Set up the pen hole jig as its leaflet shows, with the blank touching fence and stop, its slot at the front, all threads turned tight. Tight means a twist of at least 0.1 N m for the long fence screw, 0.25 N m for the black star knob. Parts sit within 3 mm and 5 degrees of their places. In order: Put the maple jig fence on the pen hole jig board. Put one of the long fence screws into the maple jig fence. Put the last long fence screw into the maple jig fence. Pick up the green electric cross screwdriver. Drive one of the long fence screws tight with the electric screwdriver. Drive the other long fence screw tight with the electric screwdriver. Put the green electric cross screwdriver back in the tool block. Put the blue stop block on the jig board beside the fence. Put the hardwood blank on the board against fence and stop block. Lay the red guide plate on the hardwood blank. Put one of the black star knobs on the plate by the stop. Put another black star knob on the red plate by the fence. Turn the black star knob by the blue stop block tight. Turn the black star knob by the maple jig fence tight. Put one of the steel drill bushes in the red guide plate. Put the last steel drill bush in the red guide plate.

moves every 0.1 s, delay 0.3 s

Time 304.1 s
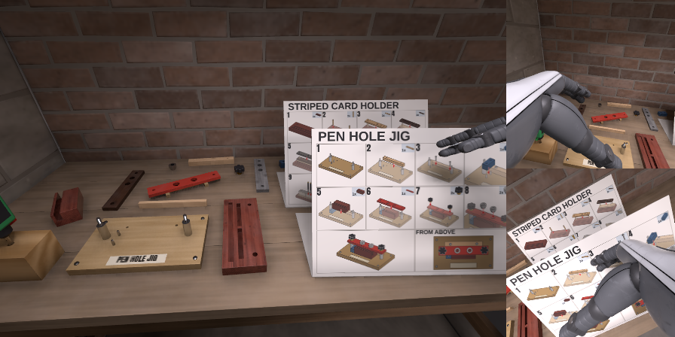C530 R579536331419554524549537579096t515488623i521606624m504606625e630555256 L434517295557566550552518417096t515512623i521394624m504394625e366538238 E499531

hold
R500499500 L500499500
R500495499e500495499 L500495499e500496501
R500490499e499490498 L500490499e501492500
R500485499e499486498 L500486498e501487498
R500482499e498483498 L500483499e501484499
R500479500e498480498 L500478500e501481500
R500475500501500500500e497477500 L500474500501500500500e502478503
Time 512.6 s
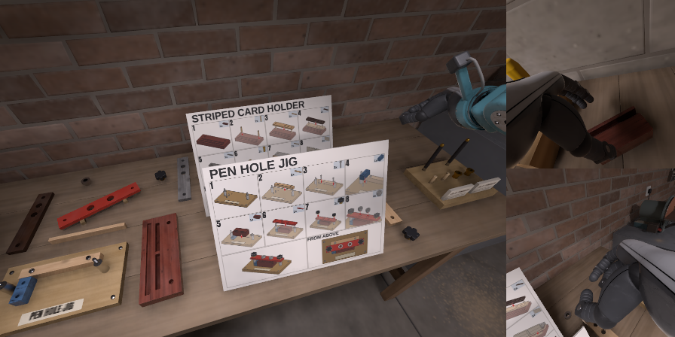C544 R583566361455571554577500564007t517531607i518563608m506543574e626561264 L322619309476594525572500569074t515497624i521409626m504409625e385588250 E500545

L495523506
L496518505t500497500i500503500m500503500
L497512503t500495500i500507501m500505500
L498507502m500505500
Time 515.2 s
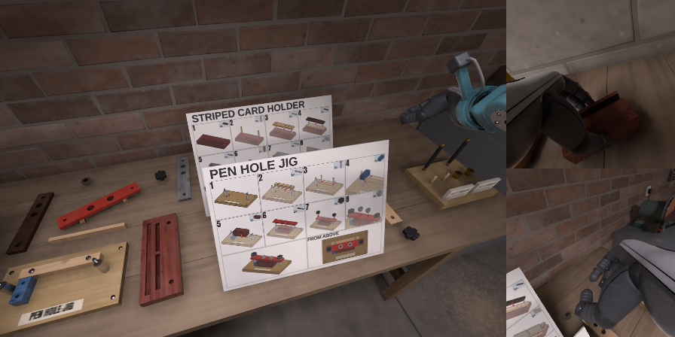C544 R583566361455571554577500564007t517531607i518563608m506543574e626561264 L319629313477594525574500567049t515485624i520421625m503420625e387588255 E500545

L516494498500520499500
L516494497500520500500
L515495497500520500500
L515495498500520500500
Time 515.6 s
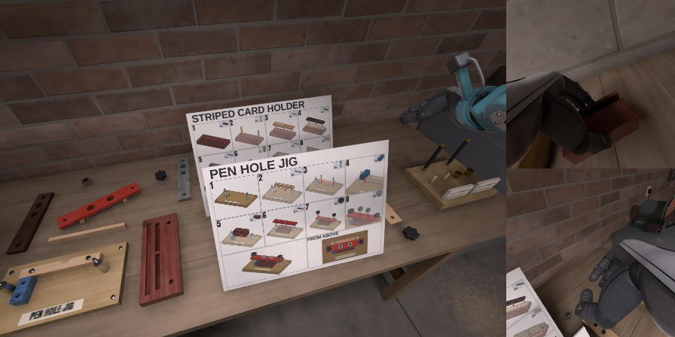C544 R583566361455571554577500564007t517531607i518563608m506543574e626561264 L326622312485594531590500544049t515485624i520421625m503421625e384590241 E500545

L515495498500520500500
L516495498500520500500
L516495498500520499500e497495477
L516495498500520499500e497493479
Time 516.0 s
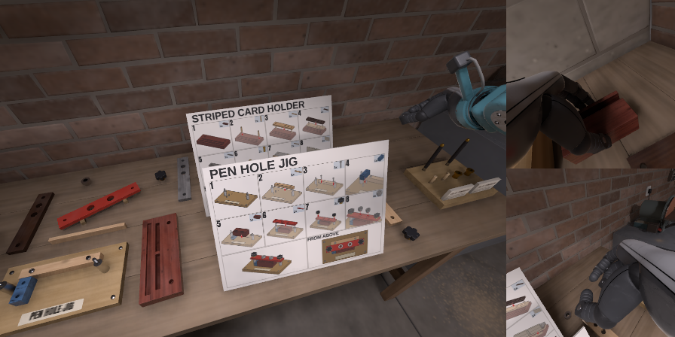C544 R583566361455571554577500564007t517531607i518563608m506543574e626561264 L332620312493594533598501520049t515485624i520421625m503421625e384590232 E500545

L515495498500520500500e498493481
L515494499500520500500
L515495499500520500500
L515495499500520500500
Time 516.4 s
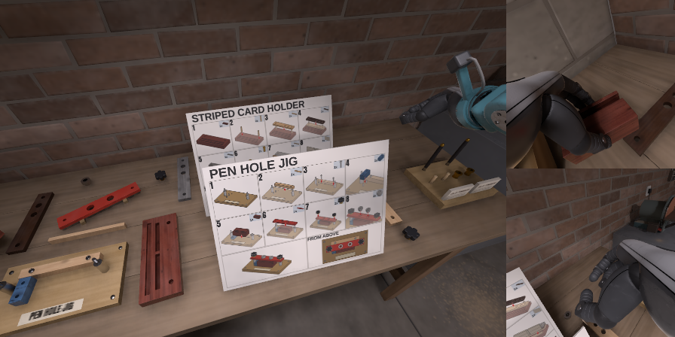C544 R583566361455571554577500564007t517531607i518563608m506543574e626561264 L339618311503594534600500491049t515485624i520421625m503421625e383588223 E500545

L516495498500520499500
L516494498500520499500
L515494499500520500500
L515495499500520500500
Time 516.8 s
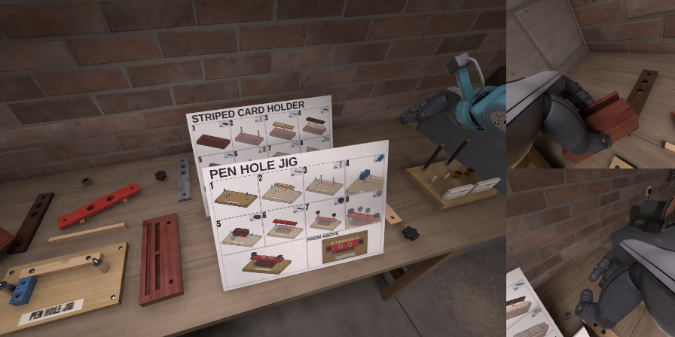C544 R583566361455571554577500564007t517531607i518563608m506543574e626561264 L346616310512594531593501462049t515485624i520421625m503421625e383586216 E500545

L516495499500520500500
L516495499500520500500
L516495499500520500500
L515495499500520499500
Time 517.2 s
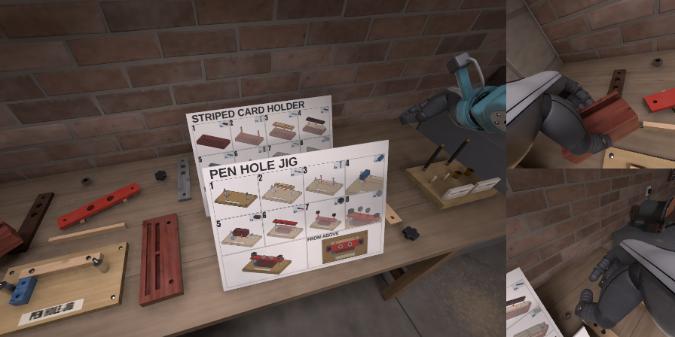C544 R583566361455571554577500564007t517531607i518563608m506543574e626561264 L353614310521594526577500437049t515485624i520421625m503421625e381582212 E500545

L516495499500520499500t503457485m501517496
L516495499500520500500
L516495499500520500500
L515495499500520500500
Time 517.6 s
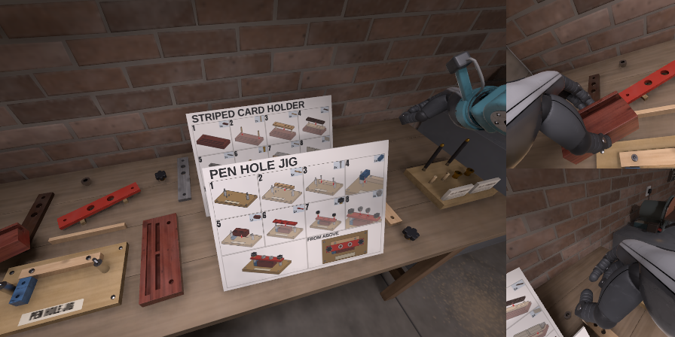C544 R583566361455571554577500564007t517531607i518563608m506543574e626561264 L360612309528594519556500417049t515485624i520421625m503421625e379579210 E500545

L515496499500520500500
L515497499500520499500
L514498500500520499500
L513498500500520500500
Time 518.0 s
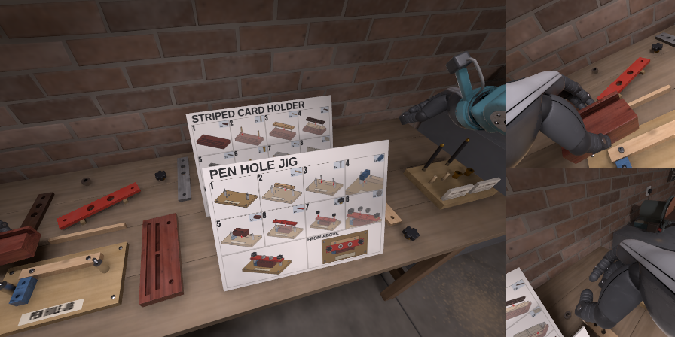C544 R583566361455571554577500564007t517531607i518563608m506543574e626561264 L367610308532594510529500404049t515485624i520421625m504420625e377576212 E500545

L513499499500520500500e492491511
L512500499500520500500
L510501499500519500500
L507500500500512500500
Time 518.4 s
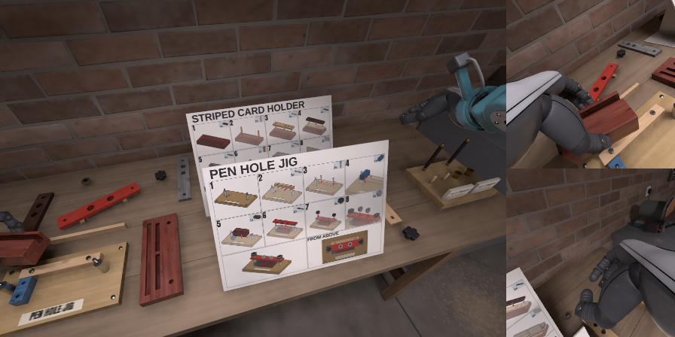C544 R583566361455571554577500564007t517531607i518563608m506543574e626561264 L373609308534594500500500400049t514485624i520421625m504420625e375574216 E500545

hold
hold
hold
L504501500499508500500
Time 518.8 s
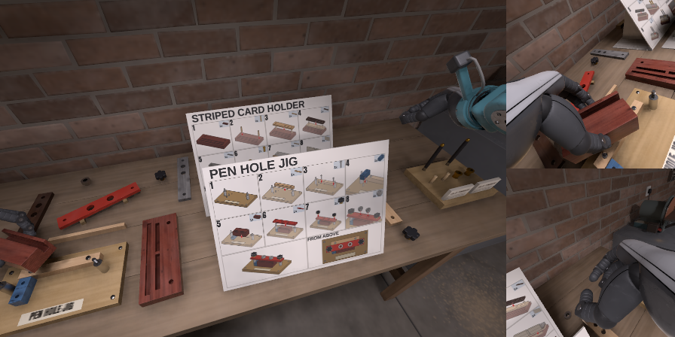C544 R583566361455571554577500564007t517531607i518563608m506543574e626561264 L377609307533594492475500403049t514485624i520421625m504420625e373571220 E500545

L508503499499516500500
L509504500500520500500
L509505499500520500500
L508505499500520500500
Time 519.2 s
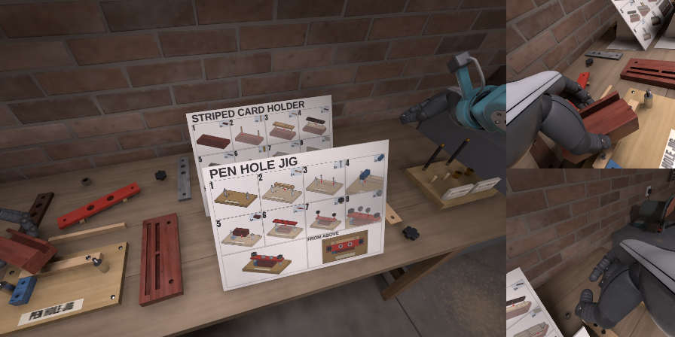C544 R583566361455571554577500564007t517531607i518563608m506543574e626561264 L378610307532594489467500405049t514485624i520421625m504420625e372570221 E500545

L507505499500520500500
L506505500500520500500
L506505499500520500500
L506504499500520500500
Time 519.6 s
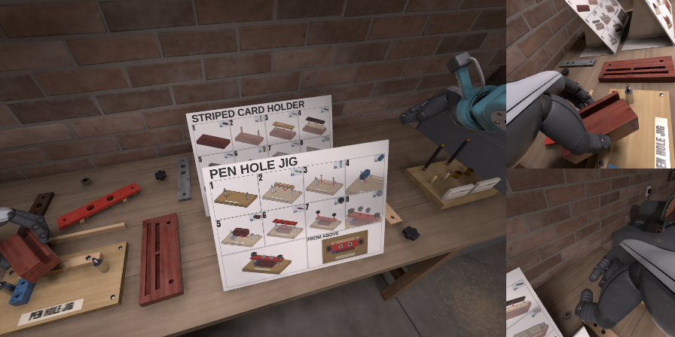C544 R583566361455571554577500564007t517531607i518563608m506543574e626561264 L382612306527594480441500419049t514485624i520421625m504420625e370567228 E500545

L506503499500520500500
L505503499500520500500
L505503498500520500500
L505502498500520500500
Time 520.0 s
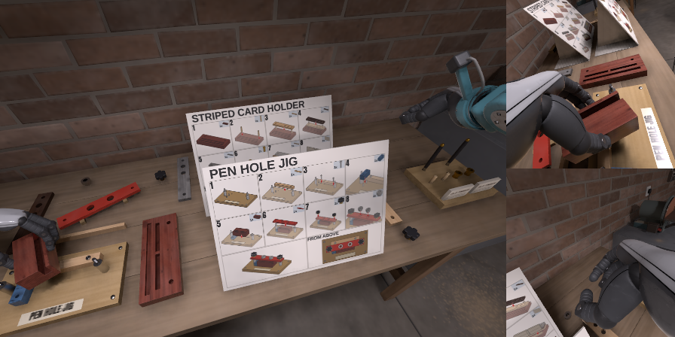C544 R583566361455571554577500564007t517531607i518563608m506543574e626561264 L384614305520594473420500440049t514485624i520421625m504420625e369565237 E500545

L504502499500520500500
L503502499500520500500
L503501498500520500500e505501517
L503500498500520500500e502494516
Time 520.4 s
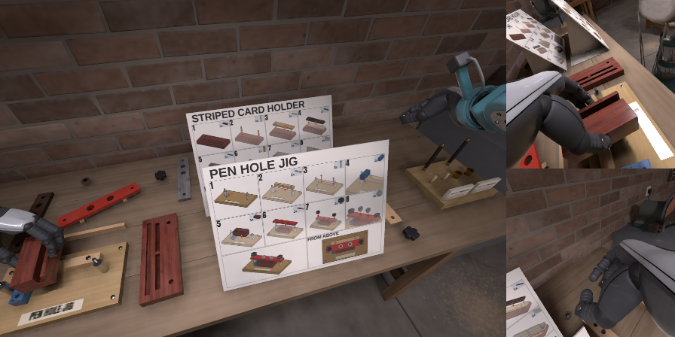C544 R583566361455571554577500564007t517531607i518563608m506543574e626561264 L385616304512594468406500466049t514485624i520421625m504420625e371568245 E500545

L502500498500520500500e501491515
L502500498500520500500e501491514
L502500497500520500500e501492513
L502500497500520500500e501492512
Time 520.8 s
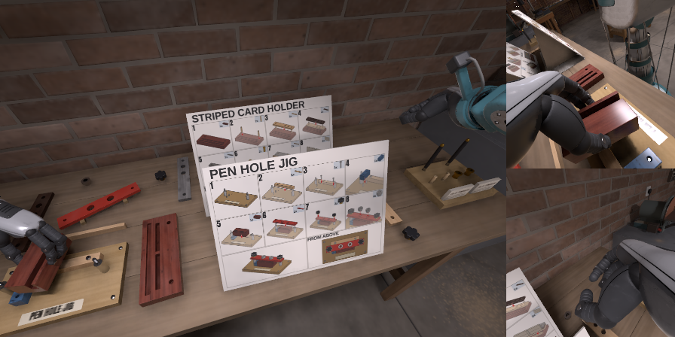C544 R583566361455571554577500564007t517531607i518563608m506543574e626561264 L386616304502594466400500494049t514485624i520421625m504420625e373569253 E500545

L502500497500520500500e501492512
L503500498500520500500e501492511
L503500497500520500500e501492510
L502500497500520500500e501491509
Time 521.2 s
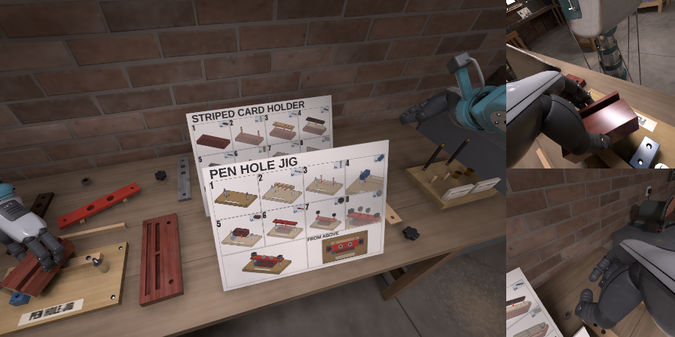C544 R583566361455571554577500564007t517531607i518563608m506543574e626561264 L387617302491594467404500527049t514485624i520421625m504420625e374564259 E500545

L502500497500519500500e501491509
L502500497500519500500e501492509
L502500497500520500500e500490507
L502500497500520500500e500490507
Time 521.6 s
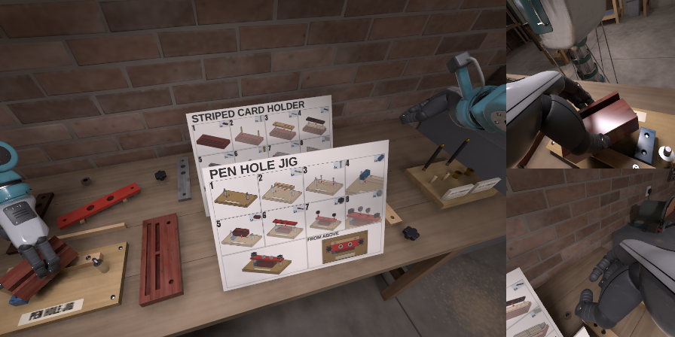C544 R583566361455571554577500564007t517531607i518563608m506543574e626561264 L387617301482594471416500554049t514485624i520421625m504420625e374561263 E500545

L502499497500520500500e500491506
L502499497500520500500e501492507
L502500496500520500500
L502500496500520500500e500492504
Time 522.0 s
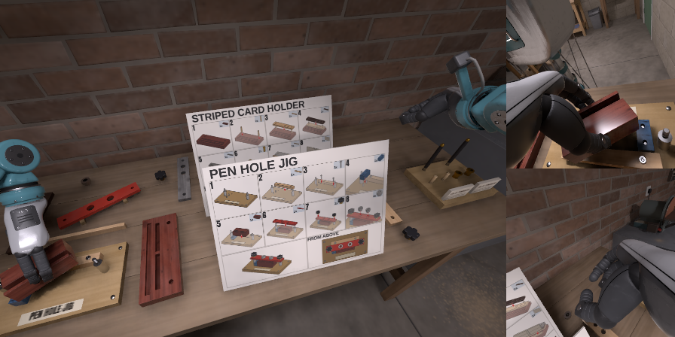C544 R583566361455571554577500564007t517531607i518563608m506543574e626561264 L388617300475594477432500574049t514485624i520421625m504420625e374558265 E500545

L501501497499520500500e500492503
L501505497499518500500
L502510497500516500500
L501513498500510500500
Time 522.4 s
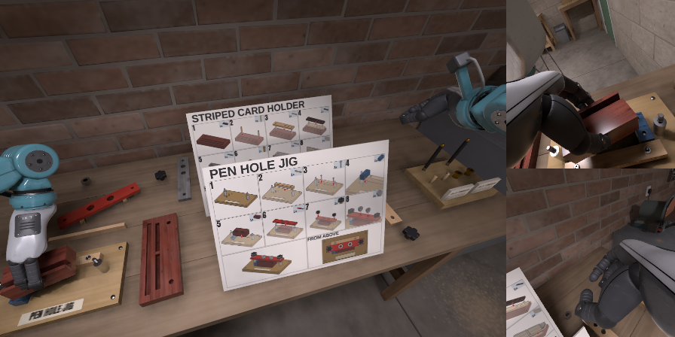C544 R583566361455571554577500564007t517531607i518563608m506543574e626561264 L388617299469594485457500590049t514485624i520421625m504420625e374555267 E500545

L500512499
L500507500
hold
hold
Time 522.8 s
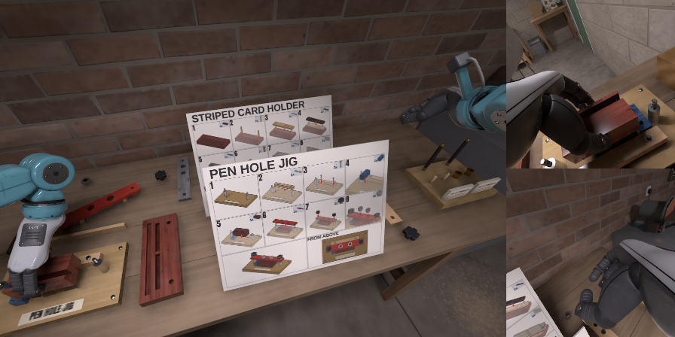C544 R583566361455571554577500564007t517531607i518563608m506543574e626561264 L388622298467594491475501597049t514485624i520421625m504420625e375555268 E500545

L501502500
L501505500
L502509499
L502511499t505457485
L501513500
